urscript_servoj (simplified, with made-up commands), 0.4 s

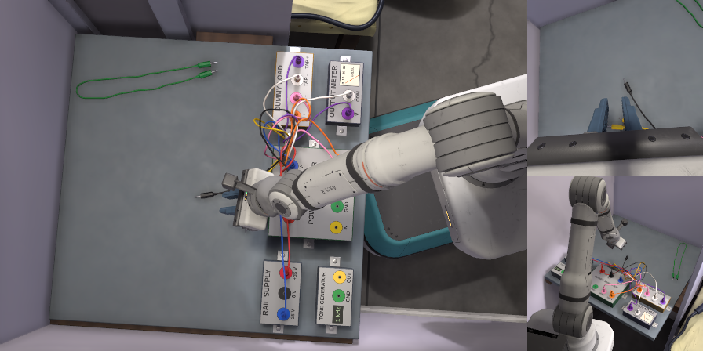R joints 1 26 124 -119 8 -36, 610 -38 135, 55 -13 -82, -43 -89 -14, 21. Torso joints 507. Base. Camera 551 51 1427, -2 -9 -100, -96 27 -1
servoj([0.0189, 0.4525, 2.1646, -2.0716, 0.1402, -0.6331])
rq_move(207)
set_torso([0.507])
set_base([0.000, 0.000, 0.0000])

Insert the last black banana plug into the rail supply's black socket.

servoj([0.0158, 0.5471, 2.1401, -2.0326, 0.2535, -0.7493])
set_base([0.000, 0.000, -0.0004])
